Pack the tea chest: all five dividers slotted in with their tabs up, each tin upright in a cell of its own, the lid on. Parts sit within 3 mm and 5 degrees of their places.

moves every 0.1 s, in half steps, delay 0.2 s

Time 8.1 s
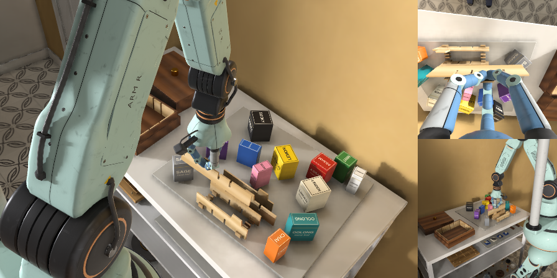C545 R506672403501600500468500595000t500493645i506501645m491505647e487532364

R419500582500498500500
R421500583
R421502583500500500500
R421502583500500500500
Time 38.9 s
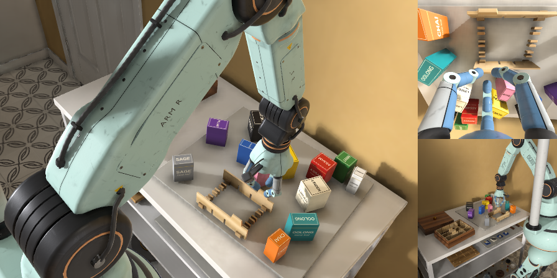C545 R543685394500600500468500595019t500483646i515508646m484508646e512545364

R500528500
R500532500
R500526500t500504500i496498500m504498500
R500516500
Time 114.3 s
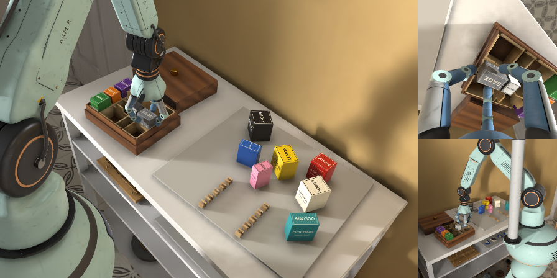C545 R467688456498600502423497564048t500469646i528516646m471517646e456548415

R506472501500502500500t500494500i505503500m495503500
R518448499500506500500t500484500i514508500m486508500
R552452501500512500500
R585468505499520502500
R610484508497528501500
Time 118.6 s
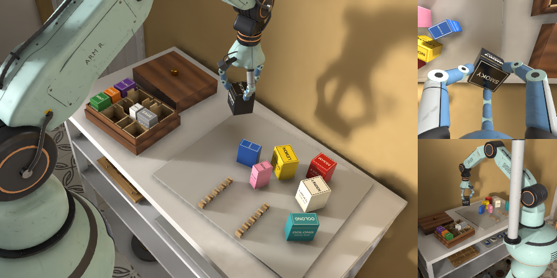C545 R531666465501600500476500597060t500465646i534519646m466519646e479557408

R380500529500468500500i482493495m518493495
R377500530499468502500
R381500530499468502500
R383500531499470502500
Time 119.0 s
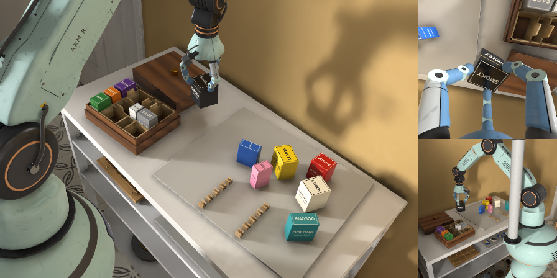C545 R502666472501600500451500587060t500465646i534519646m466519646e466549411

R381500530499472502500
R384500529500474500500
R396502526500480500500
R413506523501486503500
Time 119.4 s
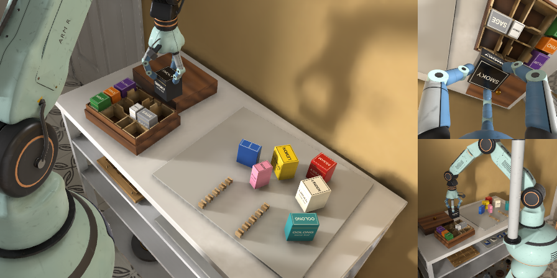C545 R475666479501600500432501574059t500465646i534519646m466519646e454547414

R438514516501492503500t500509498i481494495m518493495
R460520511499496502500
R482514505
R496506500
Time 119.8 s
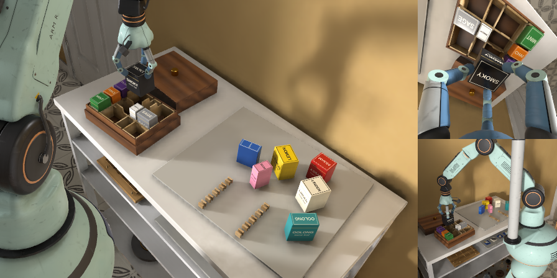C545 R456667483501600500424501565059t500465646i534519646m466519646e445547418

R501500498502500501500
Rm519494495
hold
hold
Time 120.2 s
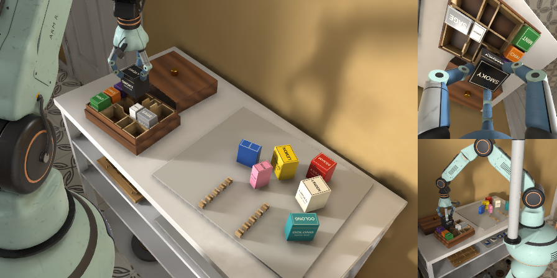C545 R454669484500600499424501565059t500465646i534520646m466519646e444548419

R505508498501498503500
R509516495503498503500
R506522496
R502522496
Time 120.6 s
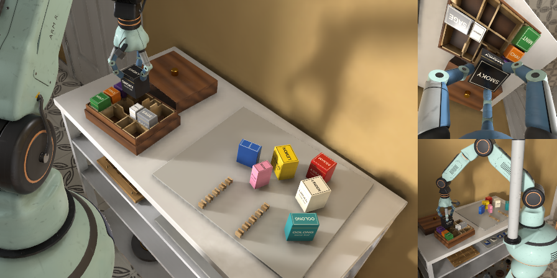C545 R454670484499600500423499564059t500465646i534520646m466520646e445548419

R500522500
R500522500
R500524500
R502528501
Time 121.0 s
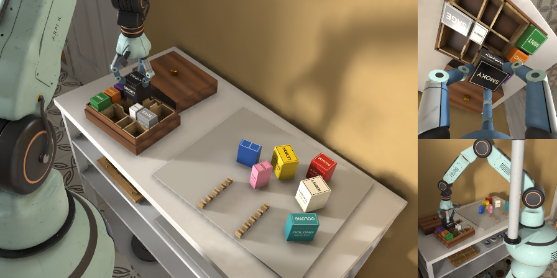C545 R455675483499600501423498564059t500465646i534520646m466520646e446551420

R502532501
R500534500
R500530500
R500524500
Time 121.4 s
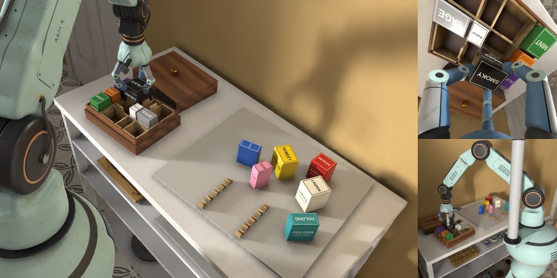C545 R455681483499600501423498564059t500465646i534520646m466520646e446554423

R500516500t500507498i480494494m520495494
R500512500
Ri481495495m519495495
hold
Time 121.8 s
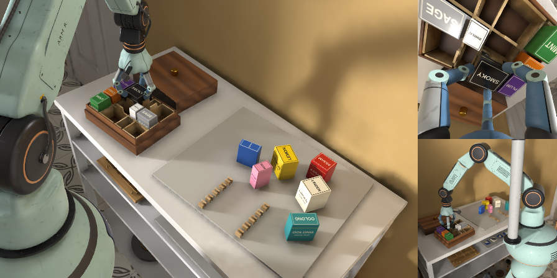C545 R455687483499600501423498564059t500465646i534520646m466520646e447558425

hold
Rt500505499i486495497m514495497
Rt500502499i495499499m505499499
Rt500499500i501501500m499501500
Rt500497500i503502500m497502500
Rt500495500i504502500m496502500
Rt500490500i506503500m494503500
Rt500492500i504502500m496502500
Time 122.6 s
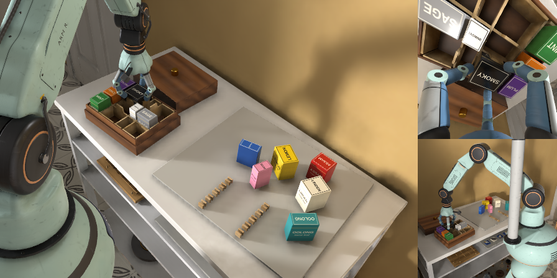C545 R455687483499600501423498564065t500463646i536521646m464521646e447558426

Ri501501500m499500500
hold
hold
R507474494t500502500i497498500m503498500
R516450488t500507500i491495499m509495499
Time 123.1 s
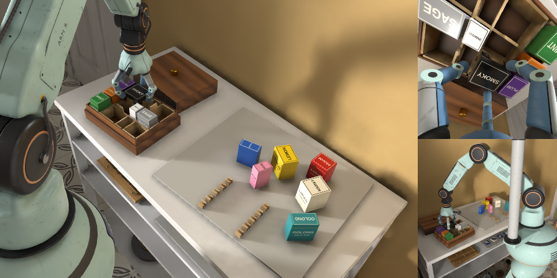C545 R455687483499600501423498564076t500455646i540523646m460523646e447558426

R543452467t500503501i496498500m504498500
R571470449t500499500i501500500m499501500
R589488439i504502501
R598496432t500498500
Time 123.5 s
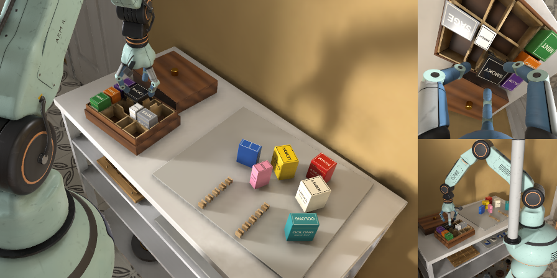C545 R460680480499600502423498564064t500459646i534520646m466520646e449552421

R602500429
R600500428
R599500430
R599500430499500497500
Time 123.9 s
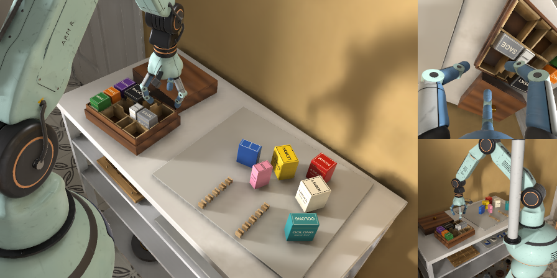C545 R481678465498600502423497564072t500456646i538522647m462522646e460547413

R602500429
R600500428
R599500430496500498500
R598500432
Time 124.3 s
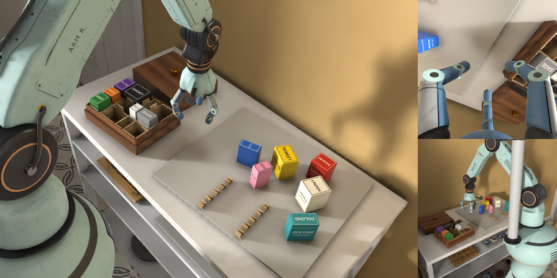C545 R503678450499600502423498564072t500456646i538522647m462522646e471546404

R601500431
R599500430499502497500
R599500430
R601498431
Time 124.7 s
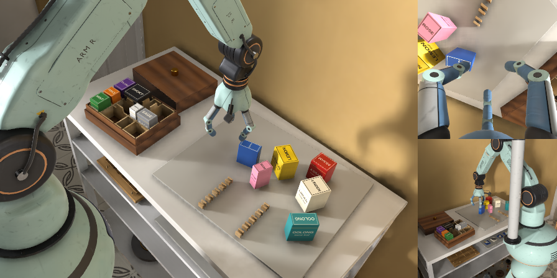C545 R525678435499600501423498564072t500456646i538522647m462522646e483548396

R601498431
R600500428
R599500430499500497500
R596500433
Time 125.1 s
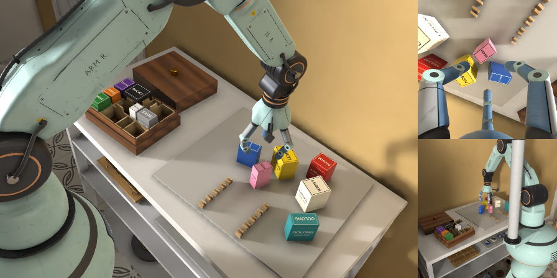C545 R547678419499600501424499564072t500456646i538522647m462522646e493553388

R586502440
R573504449
R554512463
R535518476
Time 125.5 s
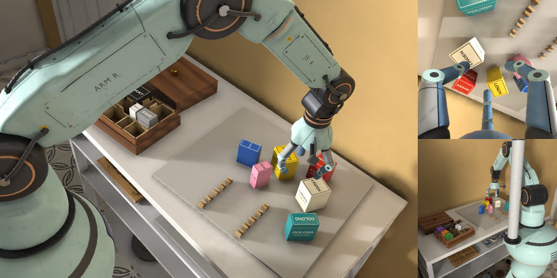C545 R567678405499600501423499564072t500456646i538522647m462522646e503561380

R516514488
hold
hold
hold
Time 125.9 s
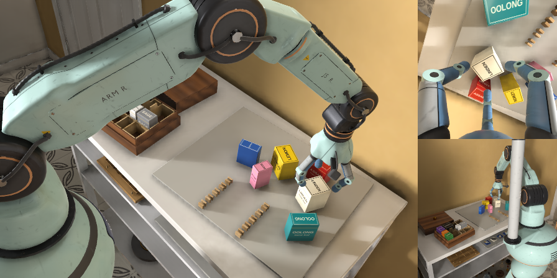C545 R576681399500600500423499564072t500456646i538522647m462522646e508567377

R500514500498498499500
R500526500498496499500
R500528500
R500524500t500505500i495497500m504497500
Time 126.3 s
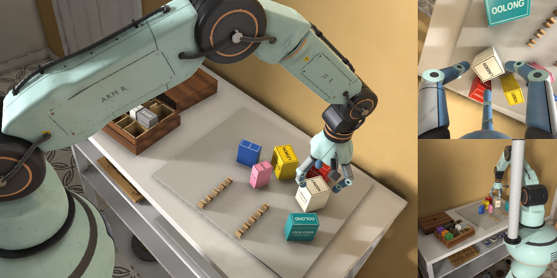C545 R576682399500600500423500564072t500456646i538522647m462522646e508567377

R500516500
R500508500t500505500
Rt500505500i495497500m504498500
Rt500505500i495497500m504498500
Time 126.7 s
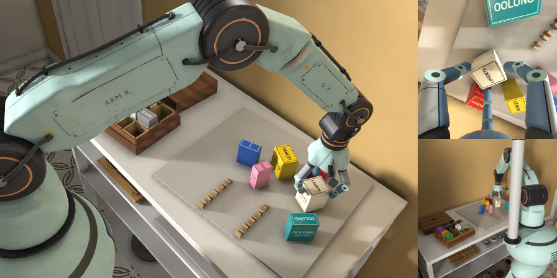C545 R576687399500600500422501563065t500459646i535520647m465520646e509570378

Rt500505500i495497500m504498500
Rt500502500i496498499
Rt500507498i490494497m509494498
Rt500512496i484491494m516491495
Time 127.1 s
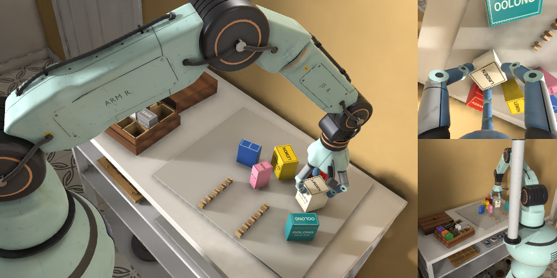C545 R576687399500600500422501563058t500464647i532518647m467519647e509571378

R500496500t500514496i483491494m517490494
R498476499i486492495m516489494
R497452501500502500500
R490430507500512500500
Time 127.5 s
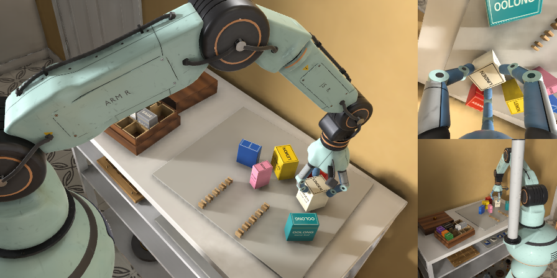C545 R576687399500600500422500563053t500465646i528516646m469519646e509570378

R476420514500526500500m515488494
R454426530502542501500
R430440548502554501500
R415468558499560502500
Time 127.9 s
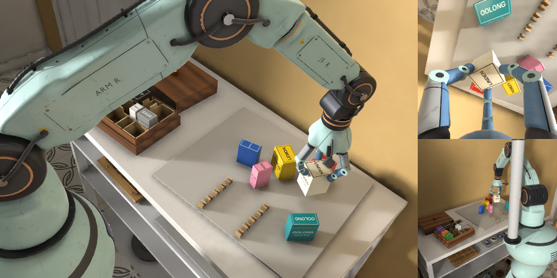C545 R572671401501600500432501574053t500465646i527516646m469519646e504561377

R406490563499566502500
R403500564501572503500i488493496m514487494
R404500562502574501500
R407500561502574501500
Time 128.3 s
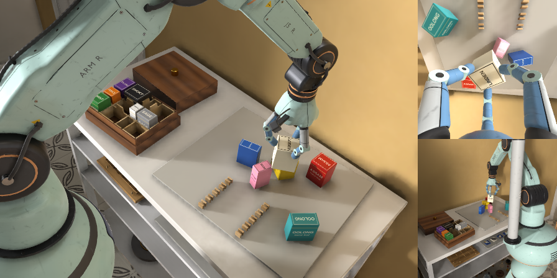C545 R553665414501600500474501596053t500465646i527516646m469519646e493549382

R410500560501574503500
R412500559501574503500
R414500560502576501500
R412500559502574501500
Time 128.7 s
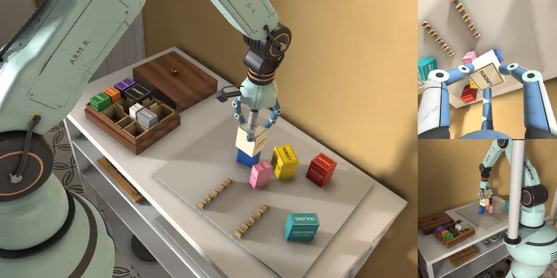C545 R533665427501600499529500596053t500465646i527516646m469518646e482543388

R412498559501574503500
R411500561501574503500t500513496i489493496m514486494
R409500562502574501500
R403500564502574501500
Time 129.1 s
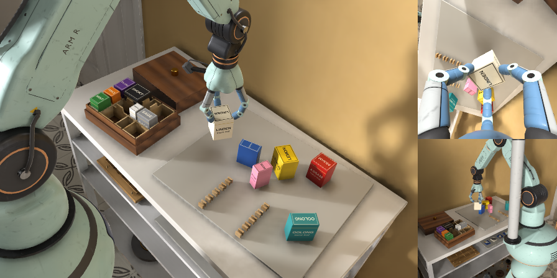C545 R514665440501600499576500565053t500465646i527516646m469518646e473540394

R403500564502572501500
R406500563502564501500
R410500560502558501500i490494497
R416502555501548503500
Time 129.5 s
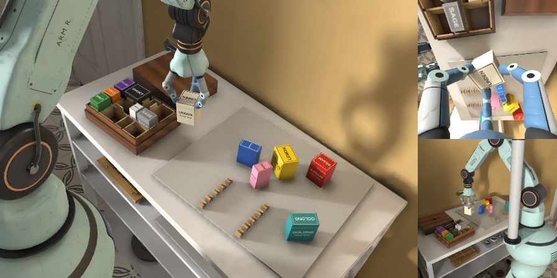C545 R493666454501600499599499517053t500464646i527516646m468517646e463539401

R431506546501536503500
R452516533502520501500
R471520522502508501500i491494497
R487514510
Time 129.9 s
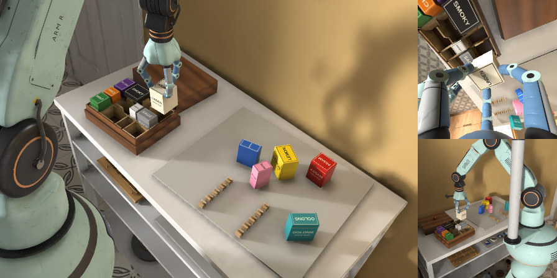C545 R476667465501600499599499484053t500464646i527516646m468517646e455540408

hold
R500500500
hold
Ri492494497
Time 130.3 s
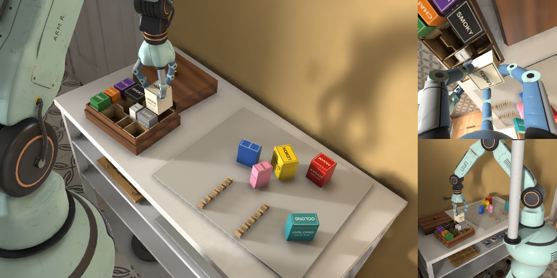C545 R473669467501600500598499483053t500464646i527516646m468517646e454542410

R503506503498498504500
R506516507497498507500
R504520506
R503522503t499514496i493494498m515486494
R500522500
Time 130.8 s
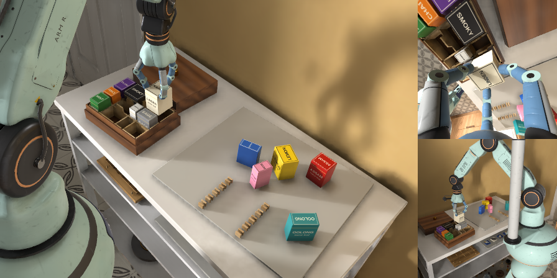C545 R473671468498600498599502484053t500464646i527516646m468517646e455544412

R500522500
R500524500
R500528500
R500532500
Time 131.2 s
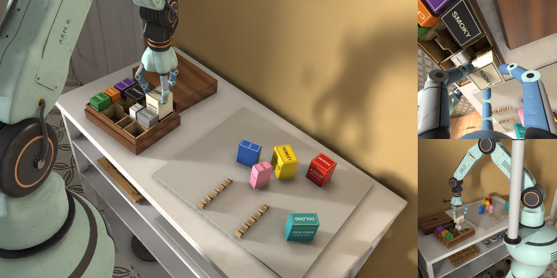C545 R474676468497600498599502483053t500464646i527515646m468517646e456547414

R500534500
R500530500
R500524500t499513496i494495498m514486494
R500518500
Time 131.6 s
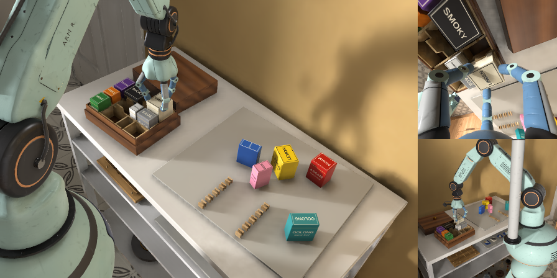C545 R474683468497600498599502483053t500464646i527515646m468517646e457552418

R500512500
Rt499514496m515485494
hold
R500498500498498499500
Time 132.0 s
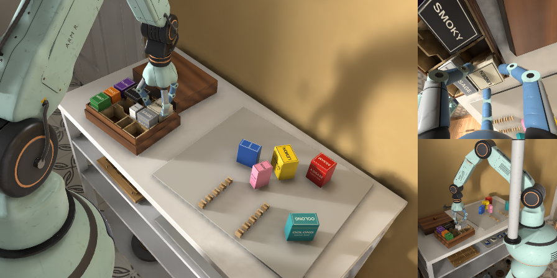C545 R474687468497600498599502484053t500464646i527515646m468517646e458554419

Rt499514496m513486494
R500500500500500500500
Rt499510497i496496498m511490496
Rt500504499i498499499m504496499
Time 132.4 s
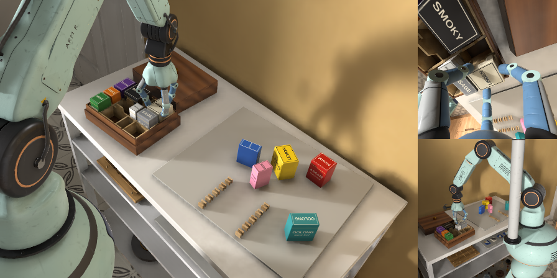C545 R474687468498600497599502484053t500464646i527515646m469517646e458554420

Rt500499500i501501500m499500500
Rt500497500i503502500m497501500
Rt500495500i504503500m496502500
Rt500494500i508505500m495503500
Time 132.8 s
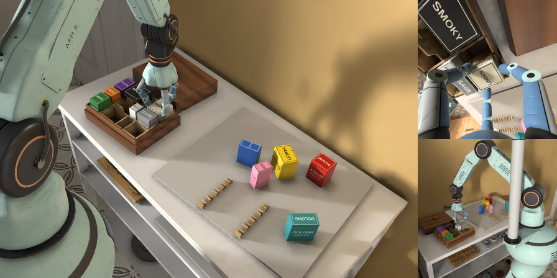C545 R474687468498600498599502484055t500463647i528516646m468518646e458554419

Rt500497500
Rm499502500
Rt500501500
hold
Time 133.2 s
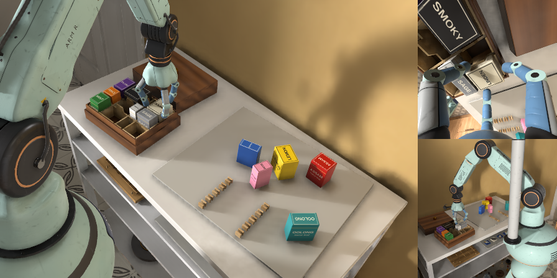C545 R474687468498600498599502484067t500457647i535520646m463520646e458554419

hold
R505476498t500512500i490494500m510494500
R515454491500502500500
R537456475500506500500t500501500i499499500m501499500
R561470462500508500500t500505499i494497499m506496499
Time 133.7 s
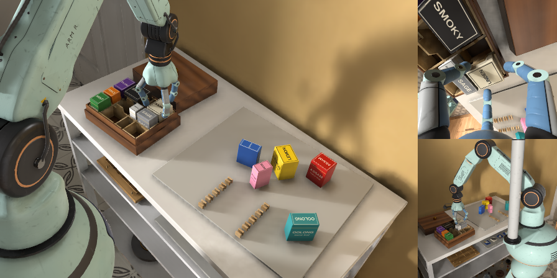C545 R474685468498600498599502484065t500460647i535520646m465521646e458553418

R583484452501512498500t500502500i497499500m503498500
R594494446501514498500t500507499i493496499m507496499
R595500444499514497500t500510497i489493496m511494496
R593500443499516497500t500502499i497498499m503499499
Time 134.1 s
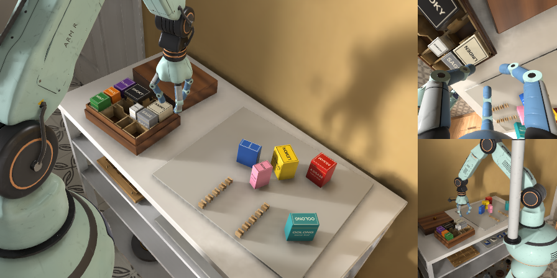C545 R487678461498600499598502478047t500468646i527516646m472516646e463548411

R593500443501516498500t500497501i503502501m497502501
R596500442501516498500i506504503
R594500446499516497500m496502502
R588500450499514497500
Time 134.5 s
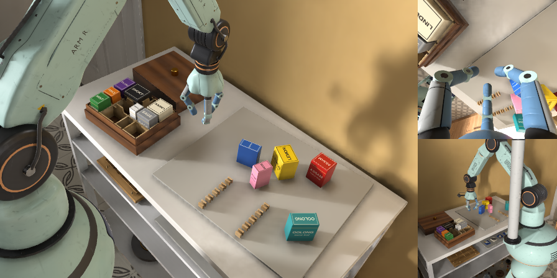C545 R507678448499600499594501467036t500473645i522512645m478513645e474548404

R578502454501510498500
R565504461501508498500
R548512471499506497500
R530518481499504497500
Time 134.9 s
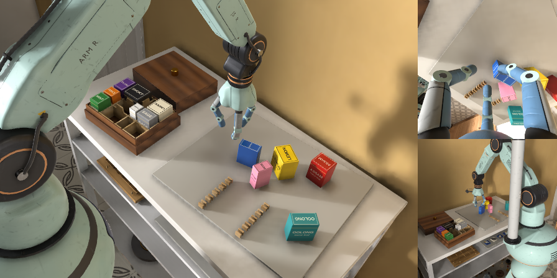C545 R527678437499600500590501457045t500470646i526515647m474515647e483550398

R514512493
hold
R500502500500500500500
hold
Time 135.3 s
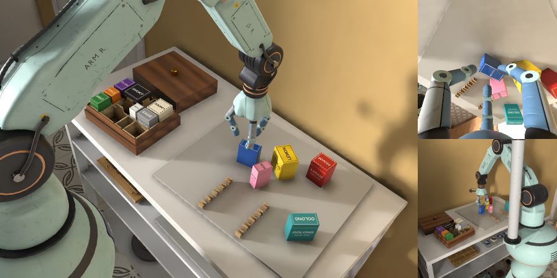C545 R534681433500600500589500454045t500470646i526515647m474515647e488553396

hold
R500514500
R501526498
R501528498
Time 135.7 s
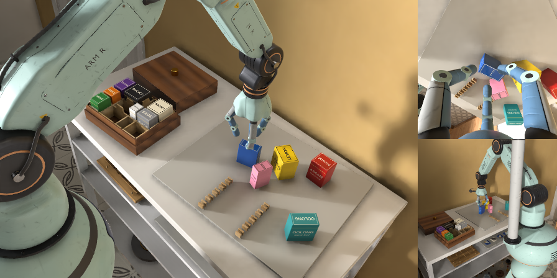C545 R534681433500600500589500454045t500470646i526515647m474515647e488553396

R502522501t500505500i495497500m504497500
R499516502
Rm505497500
R500502500t500505500i495497500m505498500
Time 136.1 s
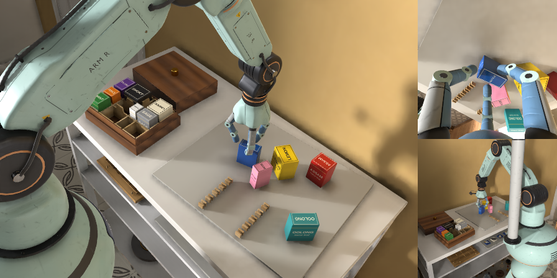C545 R534687432500600500589500454041t500472646i524514647m475514647e490557397

Ri495497500m505498500
Rt500505500i495497500m505498500
Rt500502499i497498498m503498498
Rt500506497i490495495m509495495
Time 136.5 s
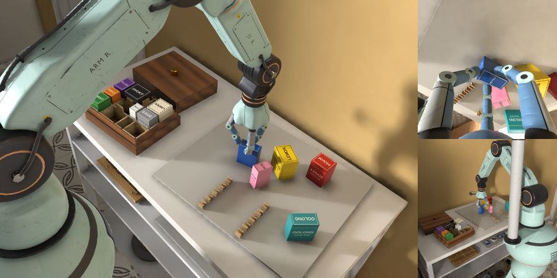C545 R534687433500600500589500454030t500477647i520511648m479512647e490557398

Rt500511495i484492492m515491492
R500496500t500513494i483491491m517491491
R500474500t500512495
R497450501m517492492
R487428505500490500500t500510496
R472416514500476500500
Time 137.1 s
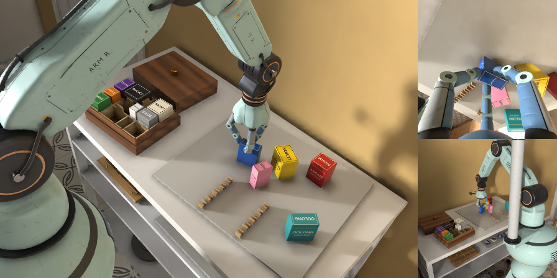C545 R534685433500600500589500454026t500479645i519510646m480510646e489556397

R444426532500462500500
R418446547499452502500
R400470556497444501500
R394490560500440500500
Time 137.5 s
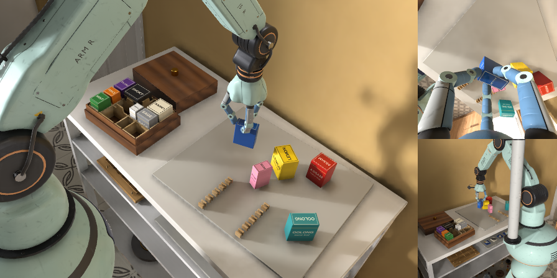C545 R530671435501600500594500466026t500480645i519510646m481510646e480545394

R392500559500438500500i483493492m517493493
R394502560499436502500
R393502562499436502500
R392500561499438502500
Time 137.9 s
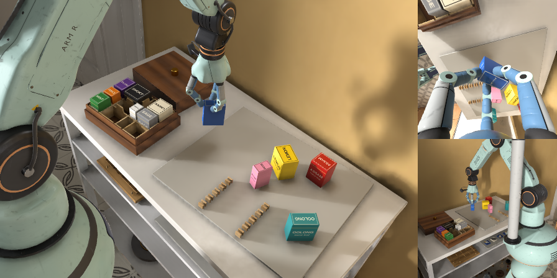C545 R505665449501600500599499514026t500480645i519510646m481510646e468540399

R392500559502442501500
R398500557502448501500
R407502552499458502500i483493492m518493492
R423506545499468502500
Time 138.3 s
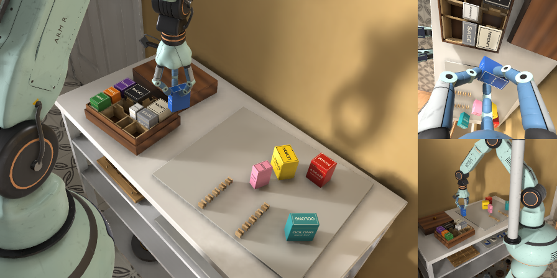C545 R482665462501600500582499557026t500480645i519510646m481510646e457540406

R443516534501480503500
R465522519
R483514510502498501500
Ri482494491m518494491
